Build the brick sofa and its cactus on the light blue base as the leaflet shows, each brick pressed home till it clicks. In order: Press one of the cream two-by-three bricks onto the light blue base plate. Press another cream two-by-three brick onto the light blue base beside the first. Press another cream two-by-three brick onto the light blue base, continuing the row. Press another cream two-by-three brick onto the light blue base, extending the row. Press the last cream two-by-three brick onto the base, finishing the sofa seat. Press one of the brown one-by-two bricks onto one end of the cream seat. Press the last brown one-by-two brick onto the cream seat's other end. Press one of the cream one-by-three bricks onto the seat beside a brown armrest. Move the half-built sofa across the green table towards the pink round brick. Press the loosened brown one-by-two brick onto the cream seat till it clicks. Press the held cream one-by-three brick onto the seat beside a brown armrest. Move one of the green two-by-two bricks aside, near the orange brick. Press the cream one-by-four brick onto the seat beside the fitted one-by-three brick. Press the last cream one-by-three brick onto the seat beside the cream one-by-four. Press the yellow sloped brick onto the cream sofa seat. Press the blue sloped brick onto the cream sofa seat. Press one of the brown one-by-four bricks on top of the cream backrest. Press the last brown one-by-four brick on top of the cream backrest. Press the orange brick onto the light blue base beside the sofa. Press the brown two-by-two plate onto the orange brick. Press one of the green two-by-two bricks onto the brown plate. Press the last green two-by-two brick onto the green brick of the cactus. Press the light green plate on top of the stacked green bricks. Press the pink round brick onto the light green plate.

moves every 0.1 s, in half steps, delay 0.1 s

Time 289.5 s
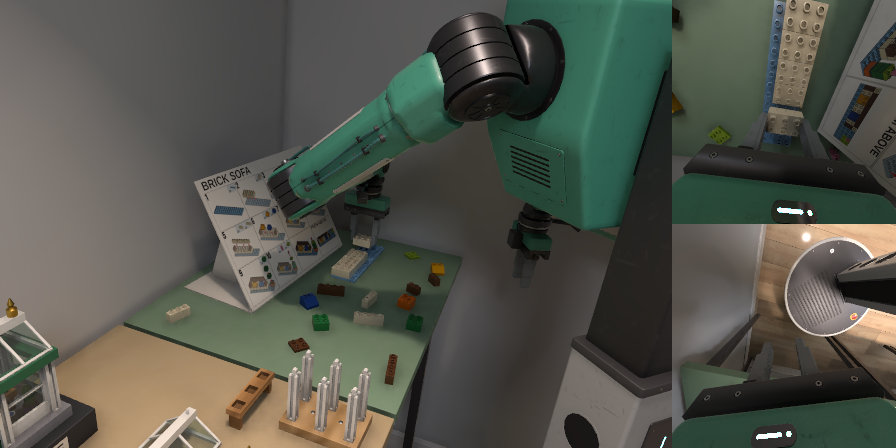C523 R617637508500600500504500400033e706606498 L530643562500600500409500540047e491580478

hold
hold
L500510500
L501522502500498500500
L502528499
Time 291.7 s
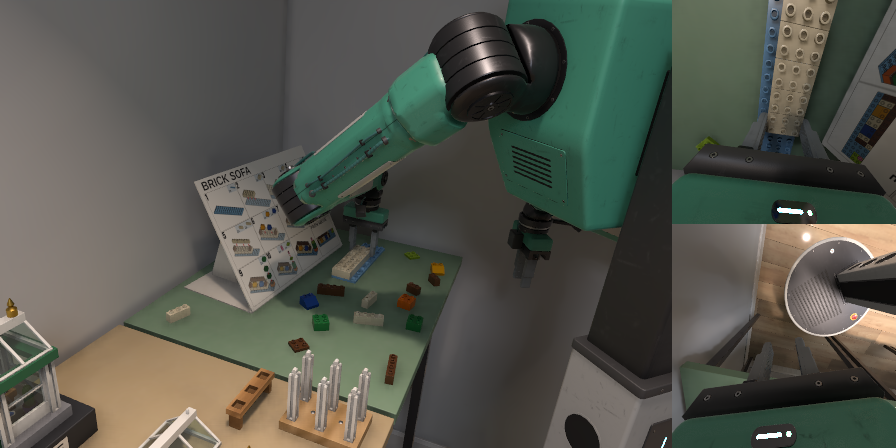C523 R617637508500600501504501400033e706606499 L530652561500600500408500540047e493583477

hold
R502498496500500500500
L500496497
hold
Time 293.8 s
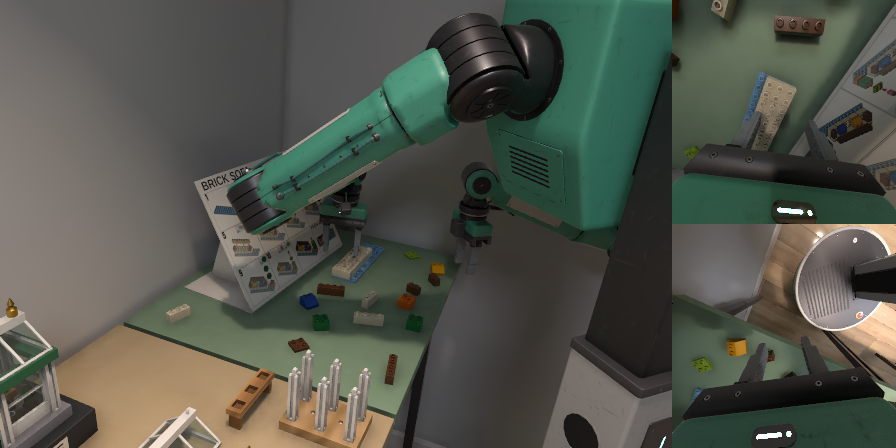C523 R585639525501600500526500404049e674608515 L512643538500600501401500515066e476578453

R452524526500490503500 L423498390500466500500
R479516512501494502500 L423498390498466501500
L427498392497466500500
L426498393499466498500
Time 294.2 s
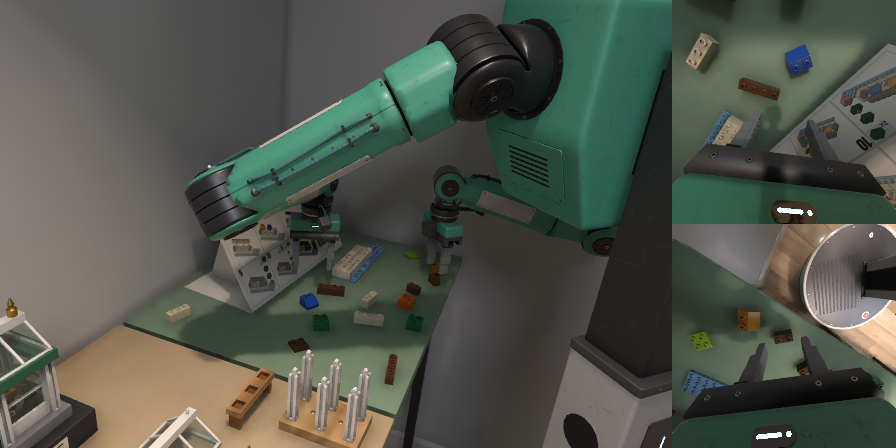C523 R573644532500600500535500406049e664606520 L496643514500600501401500490066e466570428

L423498390500466500500
L423498390500466500500
L420498392500466500500
L415498403499466498500
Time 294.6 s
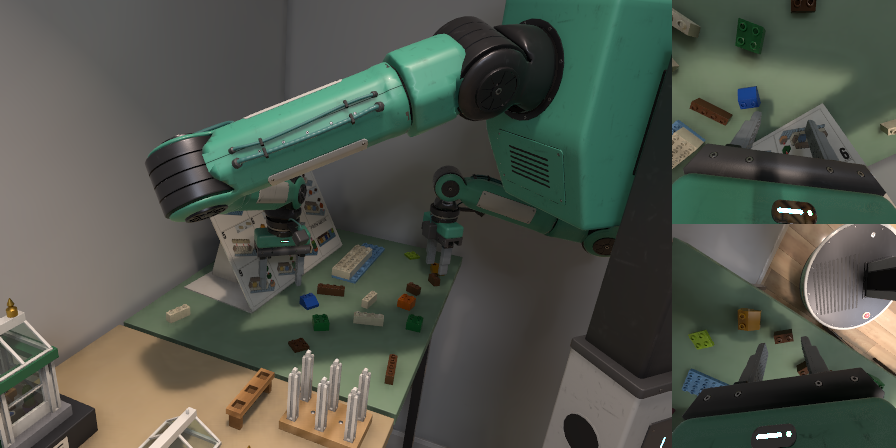C523 R573644532500600500535500406049e664606520 L479643491500600501406500466066e460553407

L403498414498462501500
L390498443498462501500
L377498471500464500500
L374500498500466500500
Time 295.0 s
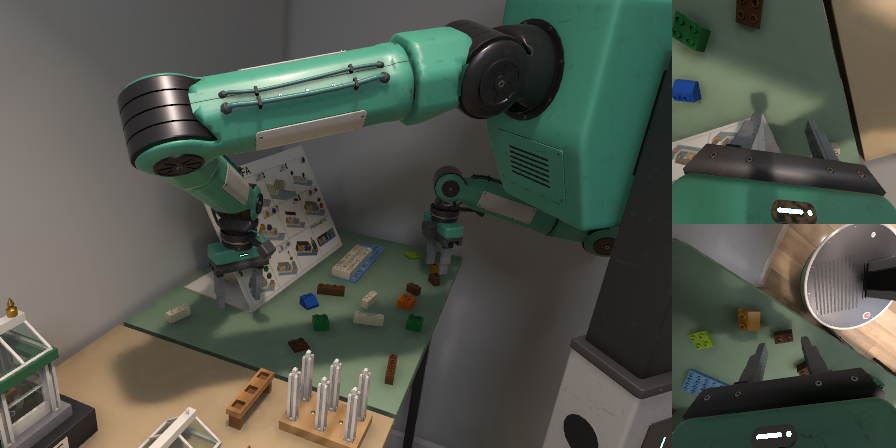C523 R573644532500600500535500406049e664606520 L459643474500600500418500442066e457535397

L385502510500468500500
L410504511500476500500
L441504507500484500500
L471502503
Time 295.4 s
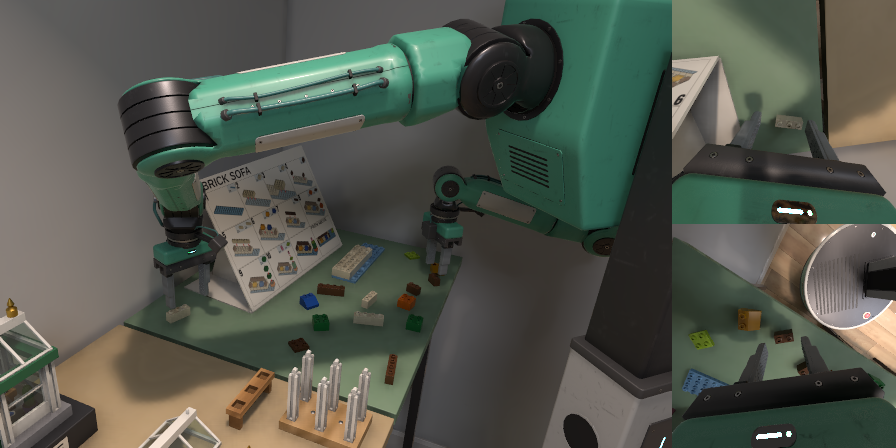C523 R573644532500600500535500406049e664606520 L435643474501600500433500425066e457538399

hold
hold
hold
hold
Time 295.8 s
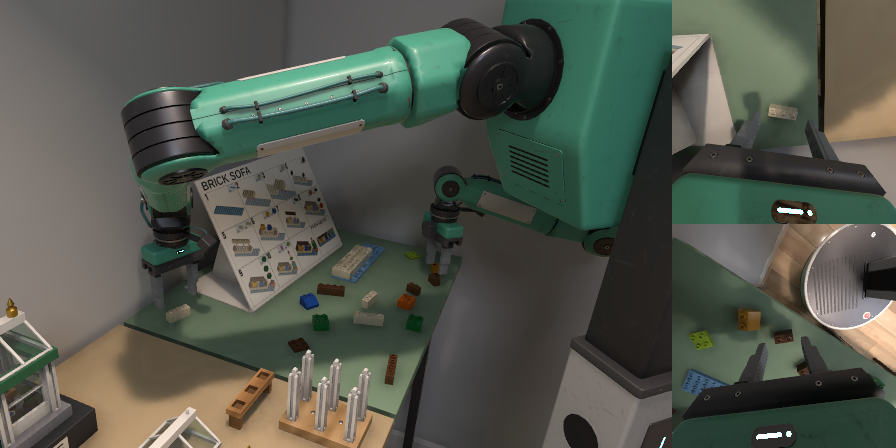C523 R573644532500600500535500406049e664606520 L430644475501600500436501423066e457540400

hold
L504498499
L506498501
R502498499
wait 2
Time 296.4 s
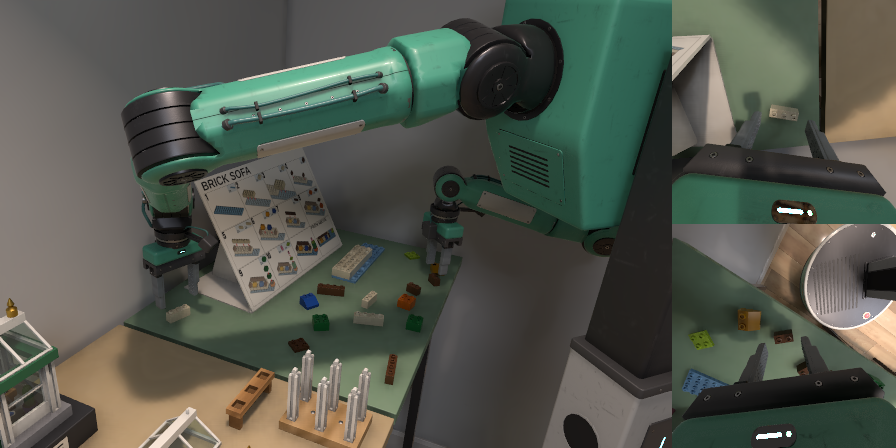C523 R573644532500600500535500406049e664606520 L431644475500600500436500423066e457540400

R503512500
R503524500501500502500
R504532499
R502532499
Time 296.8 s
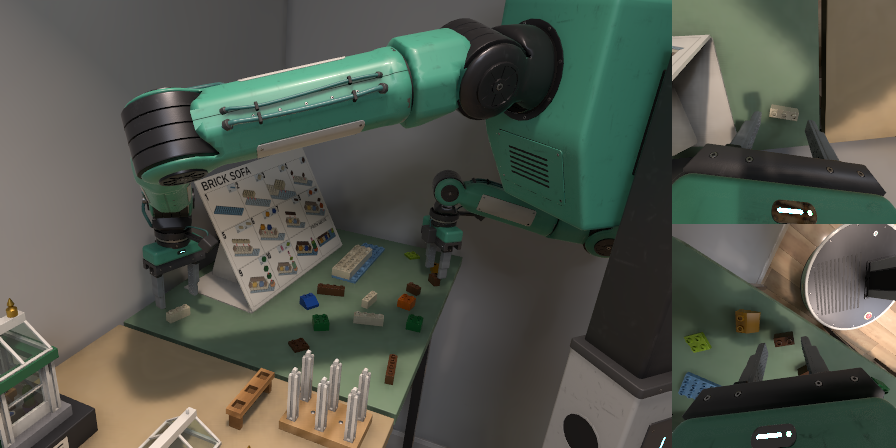C523 R573647532500600501535501406049e665607519 L431644475500600500436500423066e457540400

R502526499
R502516499
R502508499 L502498499
hold
